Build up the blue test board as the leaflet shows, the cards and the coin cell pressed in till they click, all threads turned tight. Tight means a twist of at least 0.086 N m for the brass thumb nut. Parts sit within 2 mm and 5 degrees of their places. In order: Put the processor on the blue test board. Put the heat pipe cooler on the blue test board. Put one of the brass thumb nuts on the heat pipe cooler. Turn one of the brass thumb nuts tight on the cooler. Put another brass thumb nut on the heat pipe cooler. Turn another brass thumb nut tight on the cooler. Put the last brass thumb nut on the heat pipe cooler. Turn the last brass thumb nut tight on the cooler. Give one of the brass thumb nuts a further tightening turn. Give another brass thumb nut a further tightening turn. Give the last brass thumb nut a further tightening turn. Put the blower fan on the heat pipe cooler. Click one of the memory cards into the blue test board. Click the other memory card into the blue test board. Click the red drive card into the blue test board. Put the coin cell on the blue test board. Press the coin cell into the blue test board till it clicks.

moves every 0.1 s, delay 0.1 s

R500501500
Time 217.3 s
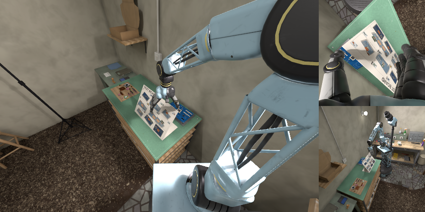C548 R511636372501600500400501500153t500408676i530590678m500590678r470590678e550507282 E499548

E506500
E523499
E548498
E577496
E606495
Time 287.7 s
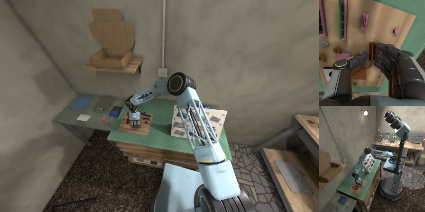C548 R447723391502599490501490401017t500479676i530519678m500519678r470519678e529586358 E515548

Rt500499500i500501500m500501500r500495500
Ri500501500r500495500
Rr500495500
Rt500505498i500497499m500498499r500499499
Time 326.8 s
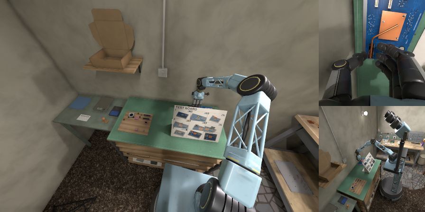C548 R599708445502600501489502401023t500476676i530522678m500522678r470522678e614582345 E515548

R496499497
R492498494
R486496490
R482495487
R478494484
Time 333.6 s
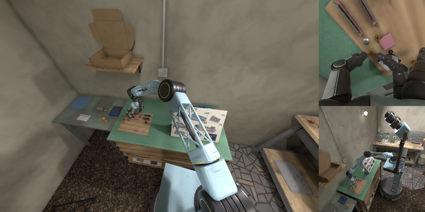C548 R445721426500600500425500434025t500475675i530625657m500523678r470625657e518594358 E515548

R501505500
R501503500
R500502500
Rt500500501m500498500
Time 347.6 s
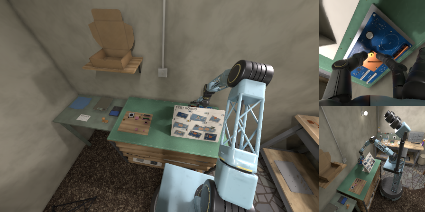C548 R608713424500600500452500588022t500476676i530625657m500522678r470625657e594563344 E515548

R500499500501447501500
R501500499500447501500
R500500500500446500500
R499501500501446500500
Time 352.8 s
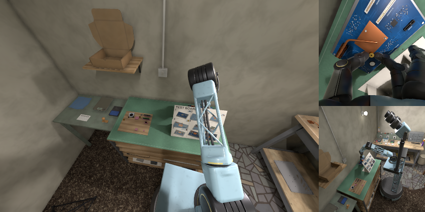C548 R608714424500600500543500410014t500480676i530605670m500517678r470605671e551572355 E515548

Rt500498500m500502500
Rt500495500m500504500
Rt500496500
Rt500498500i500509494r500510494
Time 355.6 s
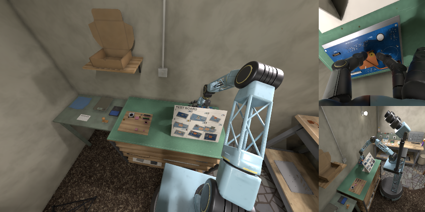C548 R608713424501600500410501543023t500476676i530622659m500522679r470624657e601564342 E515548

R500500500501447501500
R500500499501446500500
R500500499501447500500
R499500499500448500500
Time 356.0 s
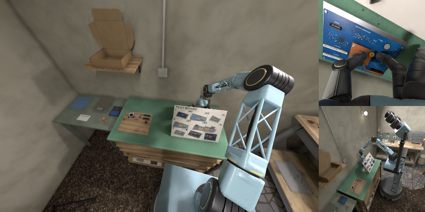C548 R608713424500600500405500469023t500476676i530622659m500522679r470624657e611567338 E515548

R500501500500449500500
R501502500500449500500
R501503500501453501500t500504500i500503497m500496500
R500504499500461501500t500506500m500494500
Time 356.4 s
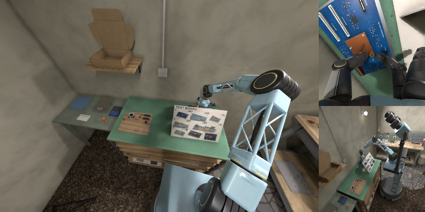C548 R609714424500600500449500414023t500476676i530622659m500522679r470624657e620571336 E515548

R500503500500473500500m500494500
R499501500500487500500t500506500m500495500
R500501500501496500500t500503499i500503498m500495498r500499501
Rt500504498i500499501m500493497r500494505
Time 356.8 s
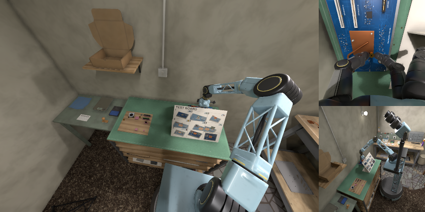C548 R609715424500600500479500402013t500481677i530621660m500517679r470624657e625575334 E515548

Ri500496503r500493506
R500500500500502500500i500494505r500492506
R500500500500513500500i500494505r500492506
R499500500499527500500i500494505r500492506
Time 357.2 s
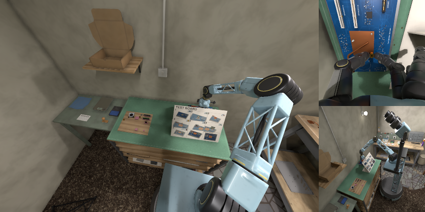C548 R609715424500600500477500403012t500481676i530618663m500516678r470616663e625575334 E515548

R499501500499540500500i500497502r500493505
R499500500500547500500r500493504
R500500500500551500500
R500500500499551500500i500497502r500497502
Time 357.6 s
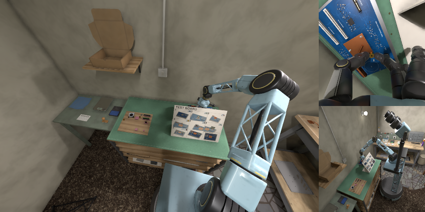C548 R608715424500600501428500430012t500481676i530613666m500516678r470607670e619572336 E515548

R500500501499551500500
R500500500500552500500i500496503
R500500500500552500500
R500500500499553500500
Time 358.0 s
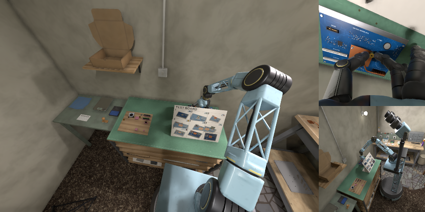C548 R608715424500600501400500496012t500481676i530610669m500516678r470606671e610568339 E515548

R500500500499554500500
R500500500499554499500i500501499
R500500500499554499500
R500499500499554500500
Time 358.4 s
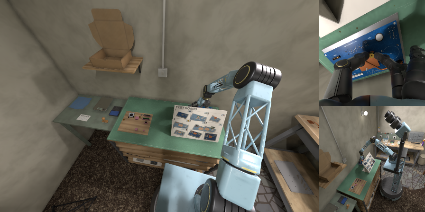C548 R608715424500600500424500565012t500481676i530609669m500516678r470605671e600565343 E515548

R500499500500554500500i500498501
R501500500500554500500
R500500500500554500500i500497502
R500500500499554500500
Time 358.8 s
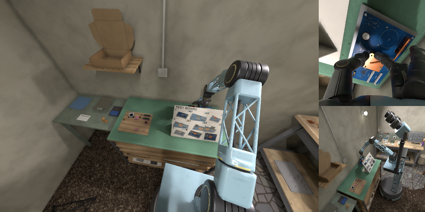C548 R609715424500600500491500600012t500481676i530608669m500516678r470605671e590563346 E515548

R500499500499553500500
R500500500499553499500
R500499500500554499500
R500500500500554499500
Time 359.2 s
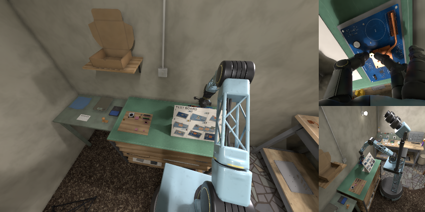C548 R609715424500600500562500579012t500481676i530607671m500516678r470605671e579564348 E515548

R501500500500554500500
R501500500500554500500
R500499500500554500500
R500500499499554499500
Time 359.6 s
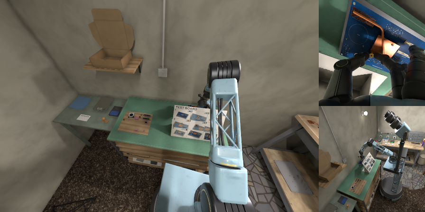C548 R609714424500600500599500514012t500481676i530607671m500515678r470605671e569565351 E515548

R500500499499553500500
R500500500500552500500e472510506
R500499499500549499500
R500500500500545499500
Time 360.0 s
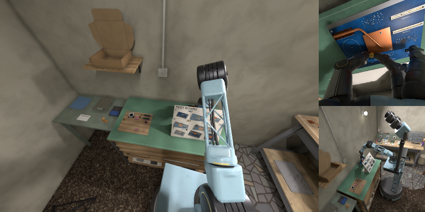C548 R608714424499600500582501443012t500481676i530607671m500515678r470605671e559569354 E515548

R500500500500538500500t500502499m500497499
R501500500500529500500t500499500m500499500
R500500500499519500500m500501500
Rt500499500
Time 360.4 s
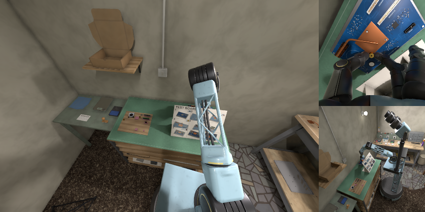C548 R609714424500600500546500411013t500480676i530607671m500516679r470605671e552572355 E515548

Rt500499500m500501500
Rt500498500
Rt500496500m500504500
Rt500497500m500503500
Ri500503498m500503500r500503498
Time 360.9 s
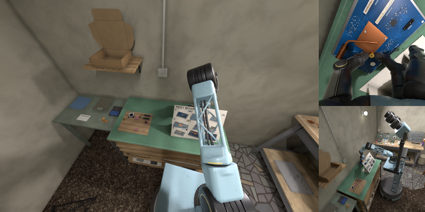C548 R609714424500600500542500409017t500478676i530607671m500518679r470605671e551573356 E515548

Ri500510493r500511493
R500498500500488500500i500513490r500514490
R501497500501474500500i500512490r500513490
R501496500501461500500i500509493r500509493
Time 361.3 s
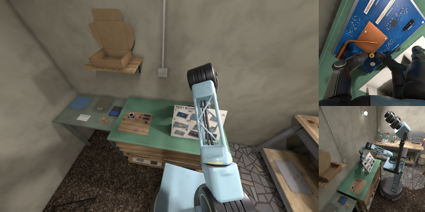C548 R609714424500600500547500412022t500476676i530615665m500521679r470615665e551572355 E515548

R501497499500453500500
R500497500500449500500i500503498r500503498
R500498500500449500500
R500500500500449500500
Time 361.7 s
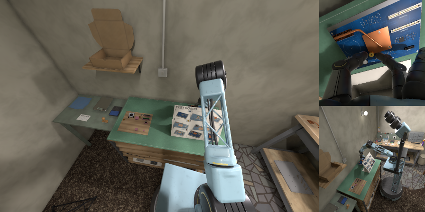C548 R609713424500600500589500455022t500476676i530625657m500521679r470624657e559568353 E515548

R500500501500447500500r500501498
R500500500500447501500r500502498
R500500500501447501500r500503497
R500500500501447501500r500503497
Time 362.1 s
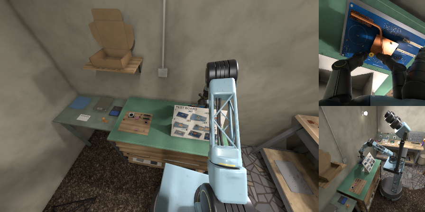C548 R609713424501600500596500527022t500476676i530624657m500521679r470621660e569565351 E515548

R500499500500446500500r500504496
R500499500500446500500
R500500500500445500500r500503497
R500501500500445501500
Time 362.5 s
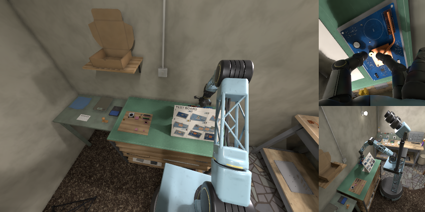C548 R609713424501600500551500586022t500476676i530624657m500521679r470621660e579563348 E515548

R500500500500444501500
R500500500500444501500r500503497
R500500499501445500500
R500500499501446500500r500503497
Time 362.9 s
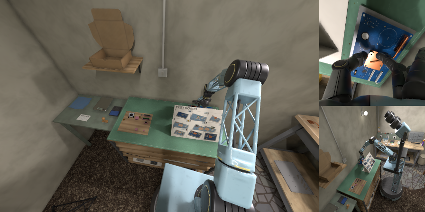C548 R609713425500600500466500594022t500476676i530624657m500521679r470620661e593563344 E515548

R499500500500447500500r500503497
R500500500500447500500r500503497
R500501500500447501500r500503497
R500500499500446501500r500503497
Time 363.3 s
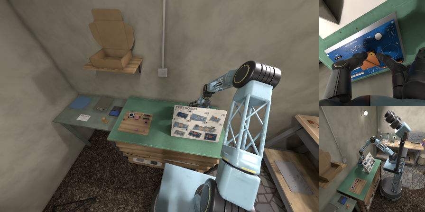C548 R608713424501600500415500553022t500476676i530624657m500521679r470618663e600564342 E515548

R500500499501446500500
R499500500501447500500r500505496
R500500500500448500500
R501500500500448500500r500506495
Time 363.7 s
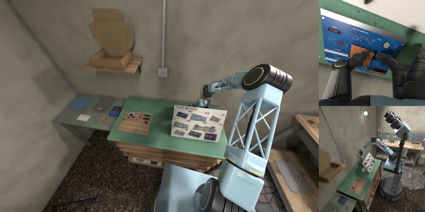C548 R608713424500600500402500480022t500476676i530624657m500521679r470616664e610567339 E515548

R501501500501448501500r500505496
R500502499500449501500r500504496
R500503500500452500500t500503500m500496499r500503497
R500504500500460500500t500505500m500494499
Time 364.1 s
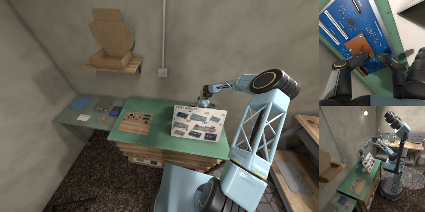C548 R609714424500600500440500420022t500476676i530624657m500521679r470623659e620571336 E515548

R500503500501472500500t500505500m500494500
R500501499501486500500t500505500m500495500
Rt500501499m500498499
R500501500500500500500t500503498i500498502m500494497r500496504
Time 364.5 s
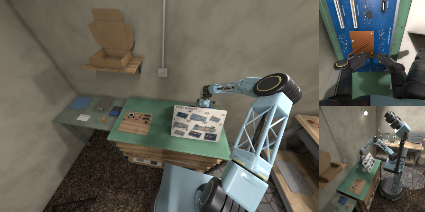C548 R608715424500600500479500402013t500481676i530624657m500517679r470624657e624575335 E515548

Ri500494505r500493506
Rt500504499i500493506m500494498r500493506
R500500500500511500500i500494505r500493505
R500500500500525500500i500494504r500493505
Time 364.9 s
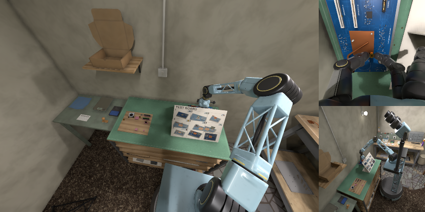C548 R608715424500600500479500402012t500481675i530619662m500516678r470619662e624575335 E515548

R500500500500539500500i500496503r500493505
R499500500499547500500i500496503r500493505
R499500500499551500500i500495503
R499500501500551500500
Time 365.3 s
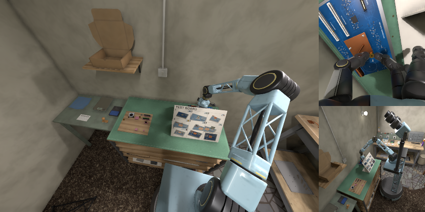C548 R609715424500600500436500423012t500481676i530614666m500516678r470610668e619572337 E515548

R500500500500551500500
R500500500500552500500i500496502r500499500
R500500500499552500500
R500499501499553500500r500498501
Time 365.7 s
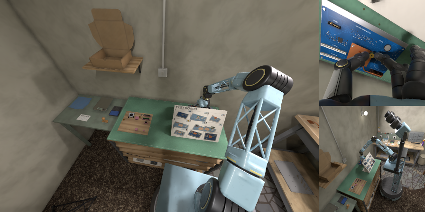C548 R608715424500600500401500485012t500481676i530608669m500516678r470607670e610567339 E515548

R500500501499554500500
R500500500500554500500
R500500500500554500500
R500500500499554500500
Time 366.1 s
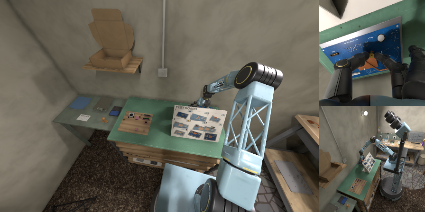C548 R608715424500600500418500557012t500481676i530606670m500516678r470605671e600565342 E515548

R501500500499554500500
R500500500499553499500
R500499500500553499500
R500500500500554500500
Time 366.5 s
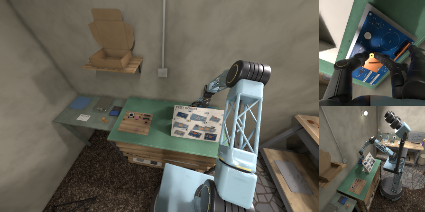C548 R609715424500600500479500598012t500481676i530606670m500516678r470605671e590564346 E515548

R501500500500554500500
R501500500499554500500
R500500500499554500500
R500500500500554500500
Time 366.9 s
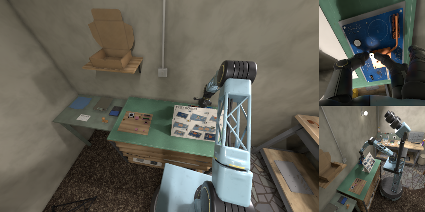C548 R609715424500600500552500585012t500481676i530606670m500516678r470605671e580564348 E515548

R500499500500554499500
R500499500500554499500
R500500500499554500500
R501500499499554500500
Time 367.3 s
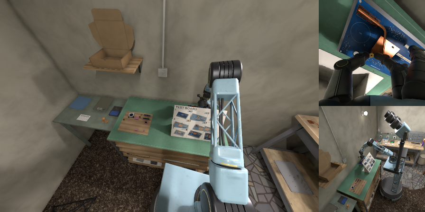C548 R609714424500600500597500525012t500481676i530606670m500516678r470605671e569565351 E515548

R501500499500553500500
R500500500500552499500e471509506
R500500500500549499500
R500500500499545500500
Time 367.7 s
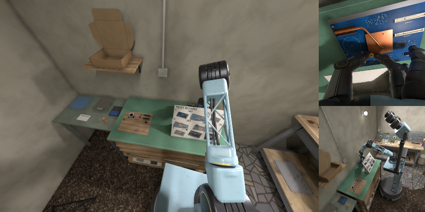C548 R609714424500600500588501452012t500481676i530606670m500515678r470605671e559568354 E515548

R500500500500539500500t500502499m500498499
R500500500500530500500t500499500m500499500
R500500500500520499500m500501500
Rt500499500
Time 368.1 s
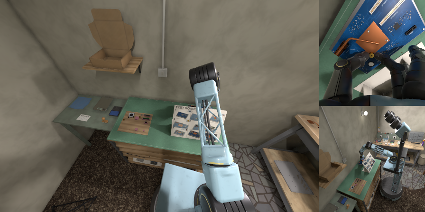C548 R609714424500600500549501413013t500481676i530606670m500516678r470605671e552572355 E515548

R500500499500503500500t500499500m500501500
Rt500498500
Rt500495500m500503500
R500500500
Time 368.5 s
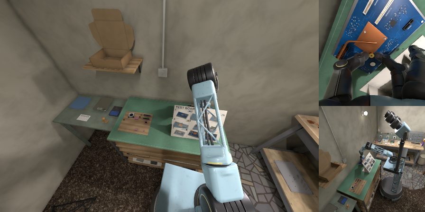C548 R609714424500600500541500409015t500479676i530606670m500517678r470605671e551572355 E515548

Rt500498500i500507496m500503500r500507495
R500500500500496500500i500512492r500513491
R500498500500484500500i500513491r500514490
R500497500500469500500i500511492m500501500r500511492
